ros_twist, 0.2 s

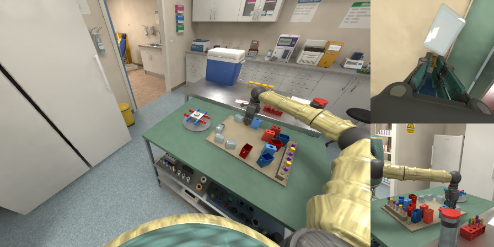R 767 -635 43, -1 -1 -100, 59 -81 0, 12. Base. Head -12 40. Camera 134 -18 636, 75 -15 -64, -20 -98 0

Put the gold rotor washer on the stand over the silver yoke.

twist: {linear: {x: -0.001, y: 0.002, z: -0.058}, angular: {x: 0.00, y: 0.00, z: 0.00}}
gripper: {position: 0.012}
cmd_vel: {linear: {x: 0.000, y: 0.000}, angular: {z: 0.00}}
head: {pan: 0.00, tilt: 0.00}
